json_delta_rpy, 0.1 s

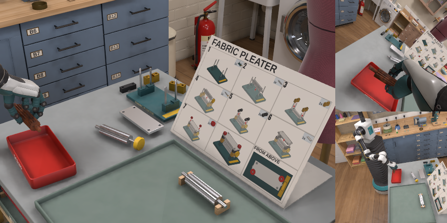R 567 -299 136, 0 0 -100, 85 53 0, 20, tips 16 30 124, 23 65 125, 6 65 125, -10 43 56, -22 42 51. Base. Camera 822 -1369 786, 8 85 -52, 99 -10 0

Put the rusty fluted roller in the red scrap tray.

{"arm": {"position": {"x": 3.4, "y": -0.3, "z": -12.5}, "grip": 0.06}}
